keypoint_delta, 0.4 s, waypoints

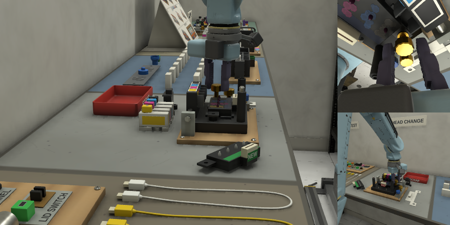R 109 218 982, 0 100 0, -77 0 63, 27. Base. Camera 1141, 0 27 96, 100 1 0

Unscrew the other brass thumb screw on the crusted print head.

R492500493467500484533500519 B500500500
